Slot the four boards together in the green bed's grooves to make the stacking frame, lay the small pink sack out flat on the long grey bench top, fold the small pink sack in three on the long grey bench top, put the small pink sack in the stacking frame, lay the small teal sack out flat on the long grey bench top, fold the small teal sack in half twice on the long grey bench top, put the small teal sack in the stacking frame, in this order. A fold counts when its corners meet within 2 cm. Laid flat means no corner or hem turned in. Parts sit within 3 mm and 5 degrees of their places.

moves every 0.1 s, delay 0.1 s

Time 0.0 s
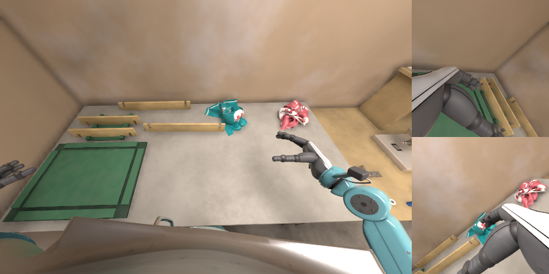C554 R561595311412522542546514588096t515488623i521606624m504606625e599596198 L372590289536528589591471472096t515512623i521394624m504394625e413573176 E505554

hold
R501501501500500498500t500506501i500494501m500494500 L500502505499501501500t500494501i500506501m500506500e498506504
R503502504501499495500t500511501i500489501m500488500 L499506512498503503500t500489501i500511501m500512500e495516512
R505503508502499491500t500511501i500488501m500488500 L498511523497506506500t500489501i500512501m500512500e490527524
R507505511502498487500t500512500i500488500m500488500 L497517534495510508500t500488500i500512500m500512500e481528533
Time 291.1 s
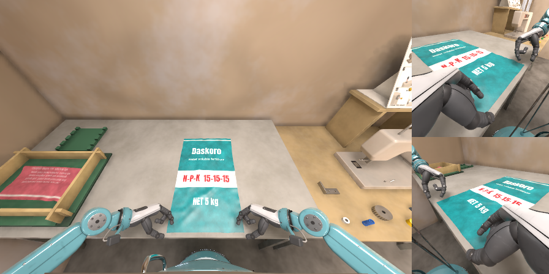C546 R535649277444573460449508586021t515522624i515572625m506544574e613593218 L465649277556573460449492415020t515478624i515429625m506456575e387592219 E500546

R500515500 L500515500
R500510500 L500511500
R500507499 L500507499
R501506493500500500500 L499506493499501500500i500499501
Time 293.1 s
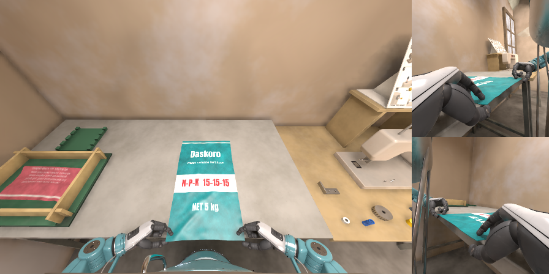C546 R535657270421561493455451575008t516533623i516569625m506544572e594601201 L465657271579561491454549426003t516464622i516435624m506456571e406601202 E500546

R499503497506499504500t500504499i500489498m500500497 L500504497506500496500m500500497
R500503497508500504500t500498500i500495499m500500497 L500503496508500496500t500502501i500504499m500500497
R500503497509500505500t500496501i500497500m500500497 L500503496509501496500t499502501i500505499m500500497
R500503497508500505500t499497501i500496499 L501503496508501495500t499501500m500500499
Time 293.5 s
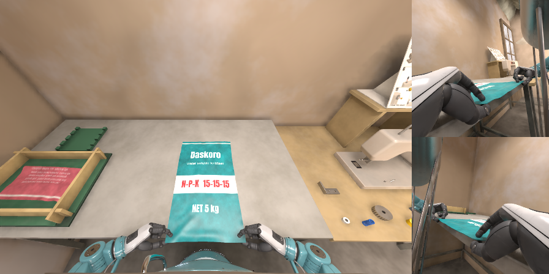C546 R535657270418557498458442570002t516538622i516564624m506544568e590603201 L465657270582557497458558431001t516463622i516437625m507456568e410603202 E500546

R499502497508499505500t500500501m500500499 L501503498508500494500t500499500i501506499
R499501497509499505500t500502500i500494499 L501502497508500495500t500503502i500496501m500500508
R499500497509500505500t499499502i499504501m500500508 L501500497508500495500t500501502
R500499498508500505500t499500501 L501499497508500495500t499500502
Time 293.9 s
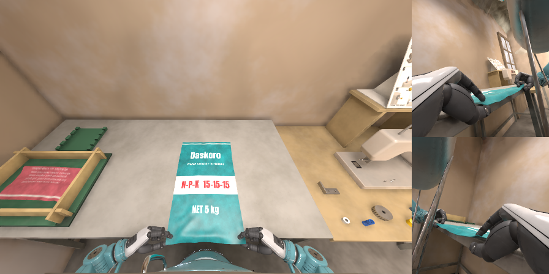C546 R534658269413549505464429560003t516536623i516563624m506544567e586606203 L466658269587549504463571440004t515465624i516436625m507457570e414606204 E500546

R499498498507500504500t499500501 L500498498508500495500t500496500
R499498498506500503500t500503500 L500498499506501497500t500494500
R499499498504500503500t500503500 L500498499505501498500t500494500
R500500500502500502500t500503500
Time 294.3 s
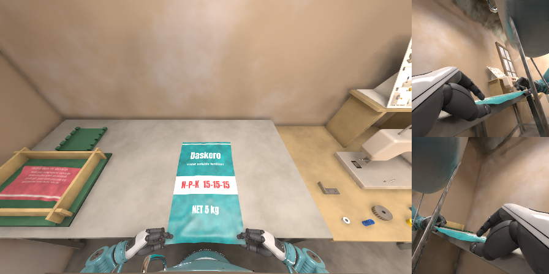C546 R534657268410543510468421553005t515536624i515568625m506544574e584607204 L466657269590543509467579448002t515462625i516433625m507456574e417608206 E500546

Rt500503500 Lt500495500
Lt500494500
R500500500t500503500
hold
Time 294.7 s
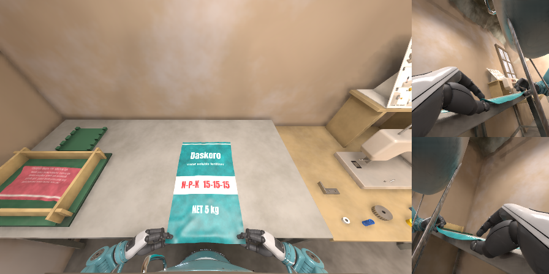C546 R534657268410542511469420552002t515539624i515568625m506544574e583608205 L466657269590542509468580449000t515456625i516433625m507456574e417608206 E500546

Rt500503500 Lt500494498i500508499m500500499
Lt500499499i500501500m500501500
Rt500503500 Lt500499500i500505500
Rt500504500 Li500504500
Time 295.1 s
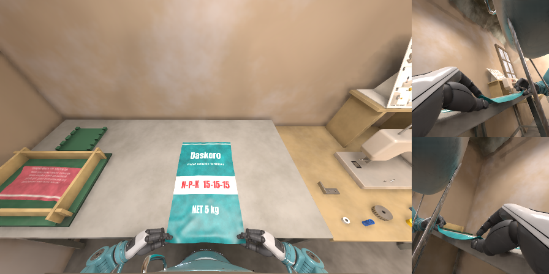C546 R534657268410542510469421552000t515542624i515568625m506544574e583608205 L466657269590542509468580449000t515452624i516437625m507456574e417608206 E500546

hold
Rt500503500 Li500505500
Li501505500
Rt499502500 Li501505500
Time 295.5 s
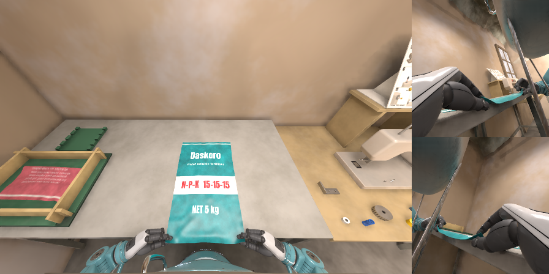C546 R534657268410542510469421552000t516545624i515568625m506544574e583608205 L466657269590543509468580449000t515455625i515440626m507456574e417608206 E500546

Rt500501499i501495499m500500499 Li501507500
Rt500498500i500499500m500500499 Li501507500
Rt500501500i500496500m500499500 Li501508499
Rt500500501i500497501m500500501 Lt500495498
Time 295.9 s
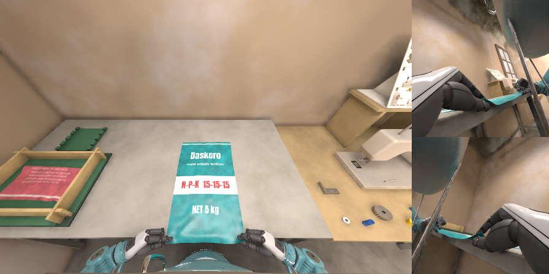C546 R534657268410542510469421552000t515547624i516566625m506544574e583608205 L466657268590543509468580449000t515457626i516443627m507456574e417608206 E500546

Ri500496500 Lt500489497i501511497m500500499
Rt500501500i500495500 Lt501484495i502515495m500500497
Ri500494500 Lt501481494i503517494
Lm500500497
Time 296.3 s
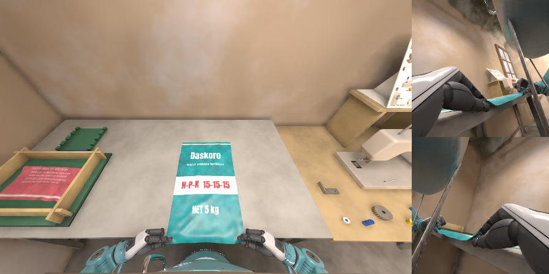C546 R534657268410542510469421552000t515546625i515562626m506544575e583608205 L466657268590542509468580449000t515457626i516445627m507456572e417608206 E500546

Ri501494500 Lm500500497
Ri501492499 Lt501483494m500500497
Ri501492499 Lm500500497
Ri501491499 Lm500500497
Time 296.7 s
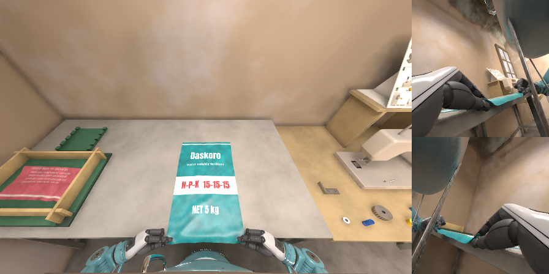C546 R534657268410542510469421552000t515544625i516558627m506544575e583608205 L466657268590543509468580449000t516457626i517444627m506455569e417608206 E500546

Rt500508498i501492498m500500499 Lm500500497
Rt501513496i502488496m500500497 Lm500500497
Rt502517494i503484494 Lm500500497
Rt501516494i503484494m500500497 Lm500500497
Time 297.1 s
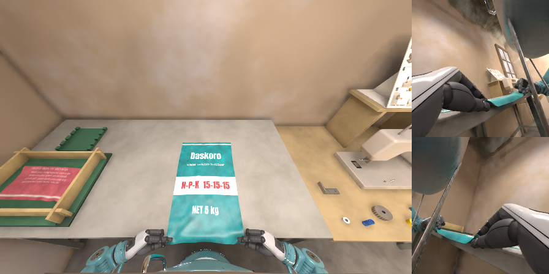C546 R534657268410542510469421552000t515544625i516557627m506544574e583608205 L466657268590542509468580449000t516457626i517445627m506455566e417608206 E500546

Rm500500497
Rm500500497
Rm500500497
Rm500500497
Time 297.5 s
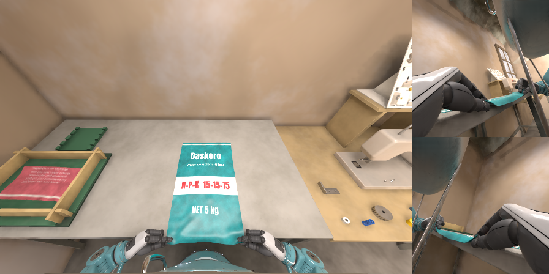C546 R534657268410542510469421552000t515544625i516557627m506544569e583608205 L466657269590542509468580449000t516457626i517445627m506455563e417608206 E500546

Rm500500497
Rm500500497
Rm500500497
Rm500500497
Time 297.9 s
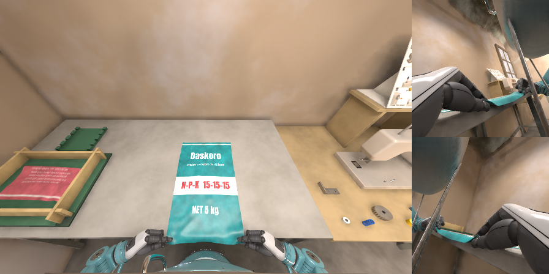C546 R534657268410542510469421552000t515544625i516557627m506544566e583608205 L466657269590542509468580449000t516457626i517445627m506455563e417608206 E500546

Rm500501498
Rm500501498
hold
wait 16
R500496502498500498500 L500496502497500502500
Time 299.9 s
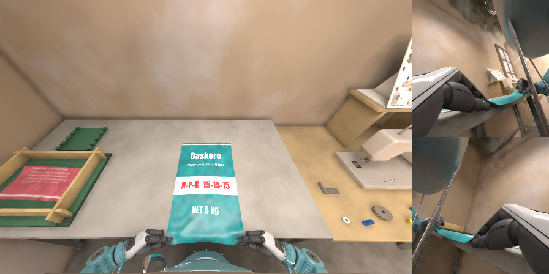C546 R534657268410542510469421552000t515544625i516557627m506545563e583608205 L466657269590542509468580449000t516457626i517445627m506455563e417608206 E500546

R500492505494500496500 L501492505494500504500
R499486508489500494500 L502486508490500506500
R499481511486500492500 L502481511486500508500
R499477516486501491500 L502477516485499509500
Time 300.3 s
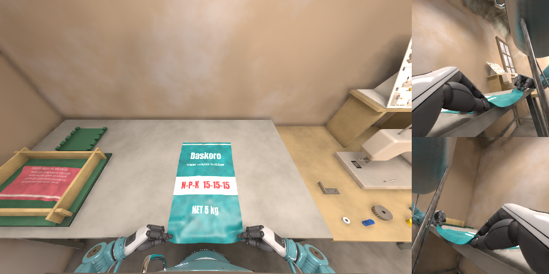C546 R534653271413549505464429561000t515544625i516557627m506545563e586606202 L467652271587549504462571440000t515457626i517445627m506455563e414606203 E500546

R499475522487502491500 L502475522486497509500
R499471532487504492500 L502472532487495508500
R499467542488506492500 L501469541488494508500
R499466546488506492500e538488535 L501467546488494509500e463488535
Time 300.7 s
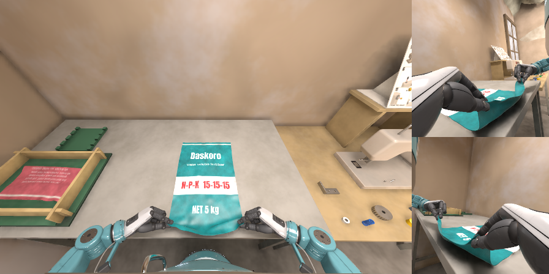C546 R534644279420559498458446573000t515544625i516557627m506545563e596601202 L467643280581559497457554427000t515457625i517445627m506455563e404601203 E500546

R500467547488507492500 L501467547489493509500e461485545
R500469547490508492500 L501469548490492508500
R500471548492509493500 L501471549492491507500
R501474550494509494500e507496543 L501473550494490506500
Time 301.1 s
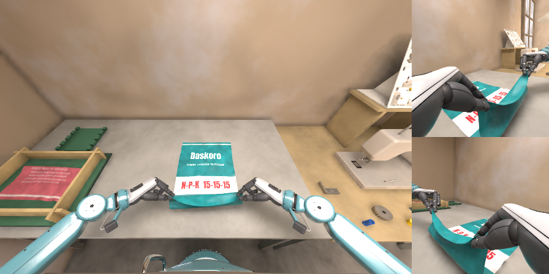C546 R534628301428569495461466585000t515543625i516557626m506545563e612595220 L467629301572569493460534415000t515457625i517445627m506455563e389595221 E500546

R501477551495510495500e494505538 L500476551496489506500
R500481552497512495500 L501480551497488505500
R500485553499512495500 L501485552498487505500
R501492552499512494500 L501493553499487506500
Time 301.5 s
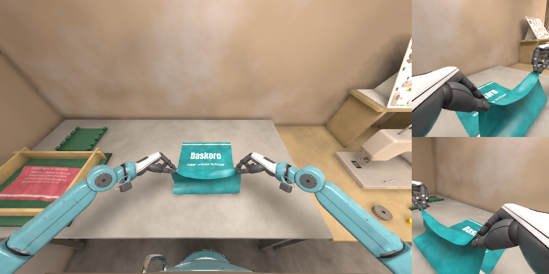C546 R534621320432574499470473592000t514544625i516557626m506545563e611596237 L468620320568574499469527409000t515457625i517445627m506455563e389595238 E500546

R500500551499512493500 L501500552500488507500
R500509548499511493500 L501509547500489507500
R500515544500510493500 L501515543499490507500
R500521540500509493500 L502521540499491507500
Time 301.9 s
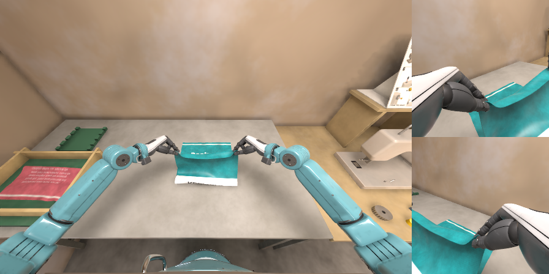C546 R534621345441580509484477596000t514544625i517556626m506545563e601600252 L468621345559580510484523404000t515457625i517445627m506455563e400600253 E500546

R499525538500508493500 L502525538499491507500
R499527537499508493500 L502527537500492507500
R499527536499508493500 L502527536500492507500
R499526533499507493500 L501526533499493507500
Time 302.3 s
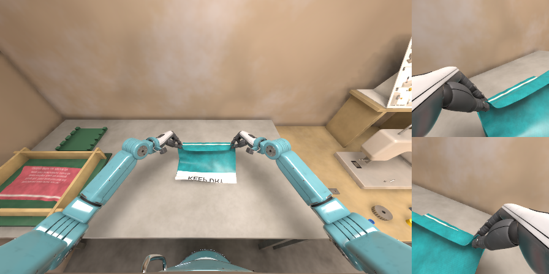C546 R534631361450586515494479598000t514545625i517556626m506545563e590601263 L469631361550586515494521402000t514456625i517445627m506455563e412601263 E500546

R499525530500506493500 L501525529499494506500
R500523524500504494500 L501523524500495506500
R500521519500503495500 L501521519500497505500
R500521516500502496500 L501521516500498504500
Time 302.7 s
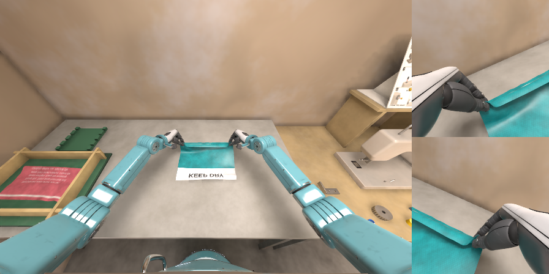C546 R534641373459590518499480598000t514545625i517556626m506545563e580600272 L469641373541589518500520402000t514456625i517445627m506455563e422600272 E500546

R499520515500501496500 L500521515500499504500
R500519513500501496500 L500519514500499504500
R500516512501501497500 L500515512500499503500
R500511508501501498500 L500511508
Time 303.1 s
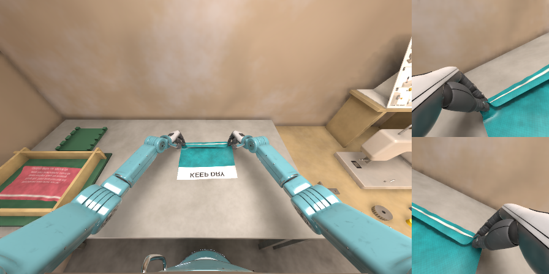C546 R534649380464592518500481598000t514545625i517556626m506545563e573596279 L469649380536591518500520402000t514456625i517445627m506455563e429596279 E500546

R500506505 L500507505501500502500
R500503502
L500501501
hold
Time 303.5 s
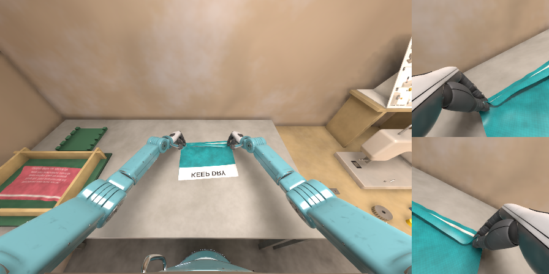C546 R534651381465592519500480598000t513545625i517556626m506545563e570594281 L469651381534592519500520402000t514456625i517445627m506455563e432594282 E500546

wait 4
Rt503512496i502487495m500500501 Lt502486496i501514495
R500500501t502501499i500496498m500500502 Lt501497498i499505497m500499503
Rt502489500i499505499m500499506 L500500501t500511500i498494499m500503506
R500500502t502484499i498508499m500499506 Lt502509499i499490499m500501506
R500500502501500500500t502484499i498510499m500499505 L500499502t502515498i499490499
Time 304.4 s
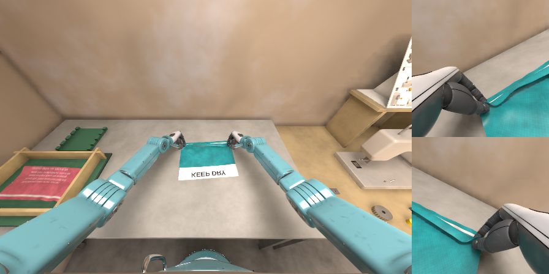C546 R534651382466592519500480598000t514541625i516557625m506544566e570594282 L469651382534592519500520402000t514460625i516444625m506457567e432594282 E500546

R500499502t501490499i499507500 L500499502501500500500t501510499m500500502
R500500501t500496500i500502500m500500502 L500499502t500506500i500498500m500500502
R500500501t500500501m500500502 L500500501m500500502
R499500501501500500500m500500502 L500499502t500499500m500500502
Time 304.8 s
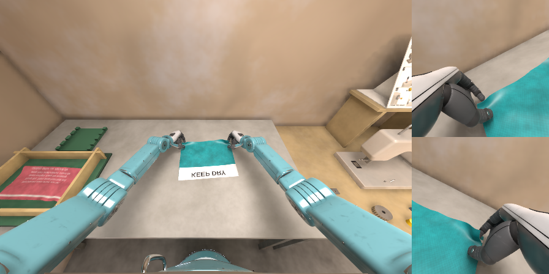C546 R535651383466592520500479598011t516528624i515565625m506544570e569594282 L469651383534592520500521402010t515472624i515435625m507457571e432594283 E500546

R499499502m500500502 L500500502501500500500m500500502
R500499502m500500502 L500500502m500500502
R500499504501500500500m500500502 L500500503501499500500m500500502
R500499509503499500500 L500498507503499500500
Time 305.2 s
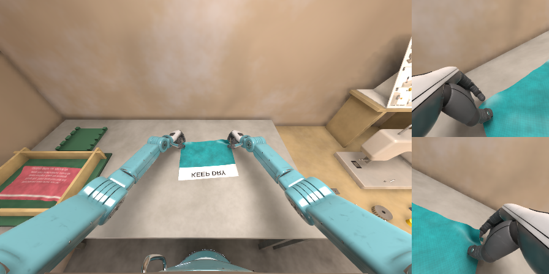C546 R534651384466592521500478598010t515529625i516564625m507544573e569593283 L469651383534592521500522402009t515471624i516435625m507457573e433593283 E500546

R500498514504499500500m500500501 L500497512504499500500
R500495516505499500500 L500494514505499500500
R501490515505499500500 L500491514504499500500
R502483512504500500500 L498484511503500500500
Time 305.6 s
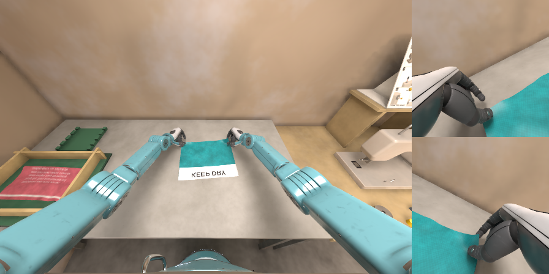C546 R534650388465590525499473596010t515529625i516564625m507544574e566588287 L469650388534590526501527404009t515471624i516435625m507457574e435591286 E500546

R505477507t500497499i500503500 L495477506503500499500t500504500i500497500
R512475493499500502500t500492499i500509500 L488474494500501498500t500509500i500491500
R519476479496499504500t500492500 L481476480496501496500
R525477468494499505500 L475477469494502494500
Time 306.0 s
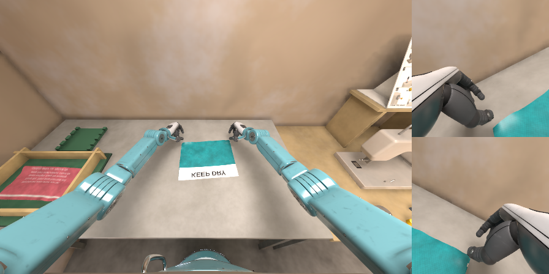C546 R538640389463589527499471596017t515525624i516569625m507544574e571589286 L466640389536589527501529404017t515476624i516431625m507457574e431591285 E500546

R527477463493499506500 L473477464493502494500
R527478463492499506500 L473478464493502494500
R525480466493499506500 L475480466493503494500
R519485474494499505500 L481485474494502495500
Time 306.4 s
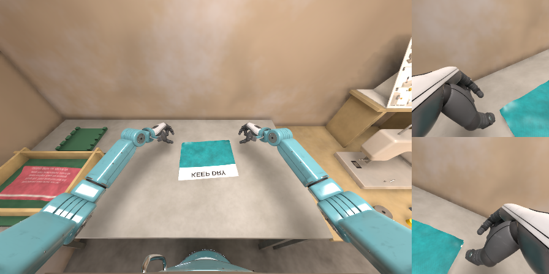C546 R549630374457588518500480598023t515521625i516573625m507544574e588595274 L455630374543588519501520402022t515479624i516427625m507457574e414596274 E500546

R512490483496499504500 L488491483496502497500
R505495492 L495496493498501498500
R502499497 L498499498
hold
